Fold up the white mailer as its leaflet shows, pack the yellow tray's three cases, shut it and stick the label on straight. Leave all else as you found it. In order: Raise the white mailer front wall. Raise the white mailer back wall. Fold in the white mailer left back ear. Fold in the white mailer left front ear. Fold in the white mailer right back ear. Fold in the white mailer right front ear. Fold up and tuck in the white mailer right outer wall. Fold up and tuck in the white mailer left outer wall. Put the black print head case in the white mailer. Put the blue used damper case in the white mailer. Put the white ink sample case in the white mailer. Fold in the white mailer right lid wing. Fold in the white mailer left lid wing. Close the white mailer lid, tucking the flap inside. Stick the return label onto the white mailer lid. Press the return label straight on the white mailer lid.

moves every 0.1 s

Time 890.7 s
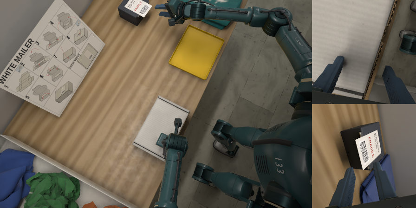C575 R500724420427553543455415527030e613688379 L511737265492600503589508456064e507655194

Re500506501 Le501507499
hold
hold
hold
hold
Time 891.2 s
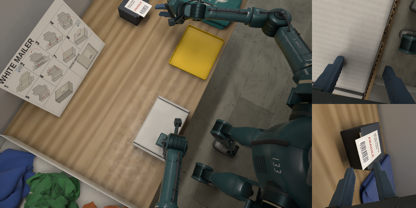C575 R500724420427553543455415527030e613689379 L511737265493600503589508456063e508656193

R499503501501500501500 L499501500500500499463
R492511505505501508500 L498488501500498499500
R485520508509501516500e495538489 L497473501500495499500
R481524509511500519500e489553480 L491470502502487500500
R481523511511500519500 L485482503503476500500
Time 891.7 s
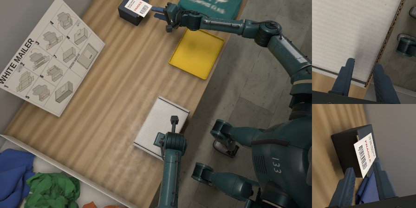C575 R494731424418530549474405516030e610702375 L509728266493600504594508468027e509653191

R481519512508500514500 L480493504504468500500
R481516512505500507500 L479497505504466500500
R482507511 L479497505504466500500e501496502
R483502509 L479497505504465499500
R489500507500501501500 L478496505504465499500
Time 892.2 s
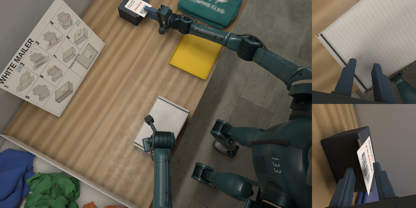C575 R485736429416519550484402510030e595711364 L498725268491599507595507530026e509652192

R495500503 L479497504504466500500
L479497504504466500500
L479497504504465500500e501495505
L478497504505465500500
R500500500 L479496504505466500500
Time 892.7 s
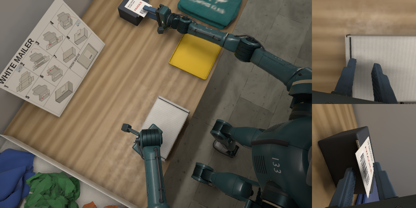C575 R484736430416519551484402510030e592710362 L486724270486599508559502581026e509651194

L484498503503474500500
hold
hold
L500500500500500500500
hold
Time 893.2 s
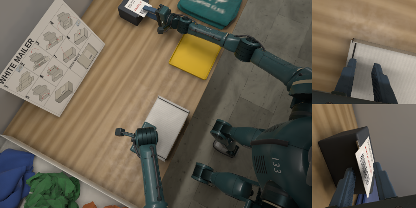C575 R484736430416519551484402510030e592710362 L483723271485599507544500590026e509651196

hold
hold
hold
R501499500
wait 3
R500499500500500500470
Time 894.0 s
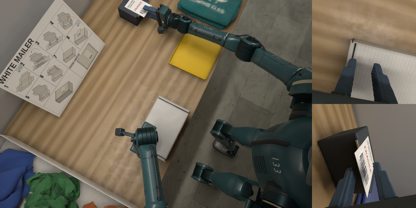C575 R484736430416519551484402510030e593710362 L483723271485599507545500590026e509651196

R500498500
hold
R500499500
hold
hold
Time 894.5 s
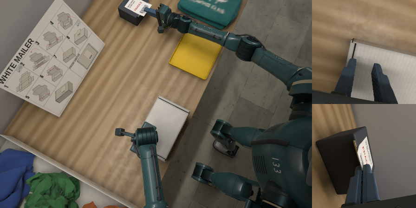C575 R484735430416519551484402510000e593710363 L483723271485599507545500590026e509651196

hold
hold
hold
R503486499
R507472496
R518467486
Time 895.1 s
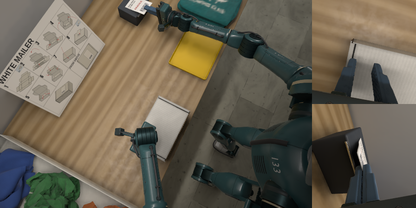C575 R486729429416519551484402510000e598708367 L483723271485599507545500590026e509651196

R526473477
R529482467 L500500500
R528489455e543504510
R527495445
R526498442
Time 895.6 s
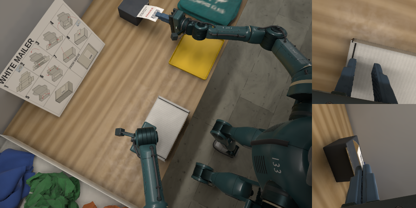C575 R500721409416519551484402510000e621709374 L484723271485599507545500590026e509651196

R525499443
R525499443
R525499443
R526499442
R525499442
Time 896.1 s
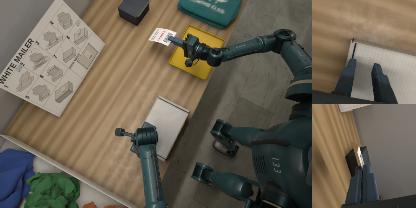C575 R514721379416519551484402509000e632713373 L484723271485599507545500590026e509651196

R525499442
R525499442e500514492
R525499442
R525499442
R525499441499500501500
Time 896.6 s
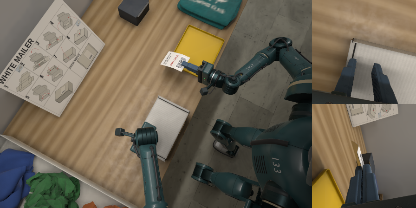C575 R528721349416519550483402509000e631722368 L484723271485599507545500590026e509651196

R520499442
R512499443500499500500
R501500443
R490502442500498501500e461527457
R480502442500498501500e457521455
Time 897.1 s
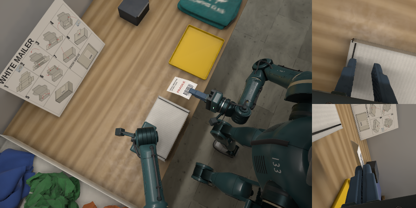C575 R532721319415519549484402510000e618738349 L484723271485599507545500590026e509651196

R473502443501497500500e457515454
R471502443500497500500e460510453
R470503443500497500500e463505453
R475506451500497500500
R484512468
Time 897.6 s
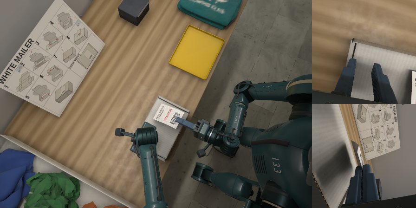C575 R518723290413519545483402508000e599743325 L483723270485599507545500590026e509651196

R493518483
R498522494
R500519498
R500510500500499500500
hold
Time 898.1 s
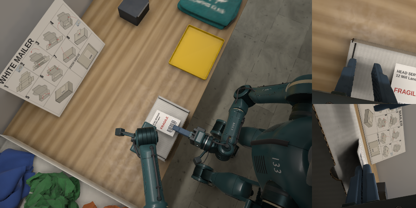C575 R516732285412519544483402508000e600744322 L484723271485599507545500590026e509651196

hold
hold
R499500501 L513506523
R497500501500501500500 L526514545e500501543
R496500502 L533521554e501505553
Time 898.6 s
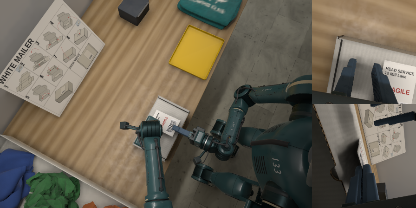C575 R516732285412519544483402508000e600744322 L489726280485599507545500589026e509651204

R497499501 L529525546e503509548
L519524529
L509521513
L502513504
R500500499
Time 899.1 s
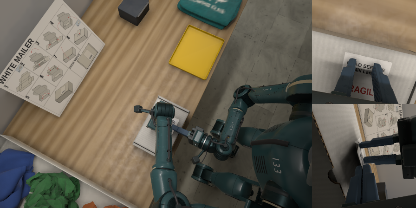C575 R515732286413519545483402508000e599744322 L497735293485599507544501590027e509655219

hold
hold
R500500499500500500514
hold
hold
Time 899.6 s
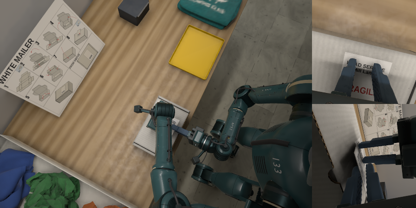C575 R515732285413519545483402508013e599744322 L497735293485599507545501590027e509656219

hold
hold
hold
R504498498
R514495494499500500500
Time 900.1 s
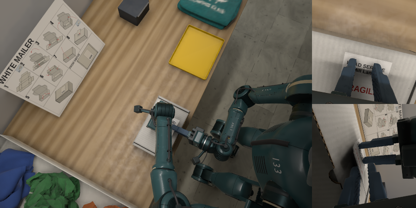C575 R516731285413519545483402508014e599744322 L497735293485599507545500590027e509656219

R524490501497500495500
R530485520493499487500
R530482537490499482500e519507504 L504503499
R528482547490500480500e526512489 L509496496
R523484552491500482500e525513475 L516493491
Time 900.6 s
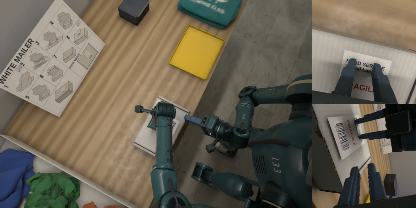C575 R530724296419543540462410520014e608748321 L499735293485599507545500589026e509655218

R519485557493500484500e512507483 L520495488
R515488557494501487500e496499500 L519503490
R511489552495501489500e486493511 L509509495
R509490545495501490500e483495496 L503511498
R506493529497500493500e487498485 L501508499
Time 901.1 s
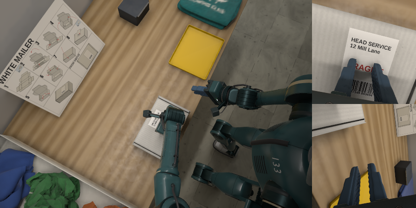C575 R537717323432565534442424529014e607748318 L505735289484598508544500590027e509653216

Re494500487 L502506499
R500501502 L506500496
L512493493
L518492490
L522498489
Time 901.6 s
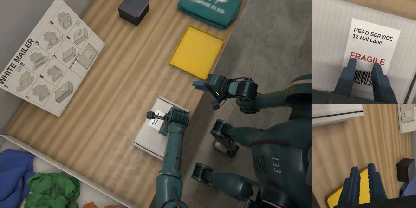C575 R538716326433567533440426530014e605748315 L510733287485599507545500589026e510651214

L516508492
L507513497
L502510499
hold
hold
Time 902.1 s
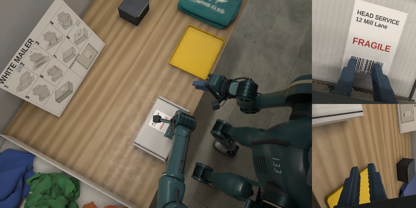C575 R538716326433567533440425530014e605748315 L514736285484598508544500590027e509651213

hold
R500500501500500500540 L499485498500500499533e503490495
R499500501500500500540 L497465493
R500499500500500500540 L490460480
R500499499500500500532 L484473464
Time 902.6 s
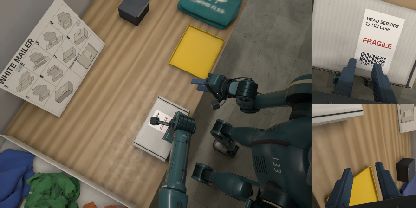C575 R538716326433567533440426530042e605748315 L511724279485599508545500590028e511646206

L479483453e504494448
L478487449
L478488448
L476488447
L476488449
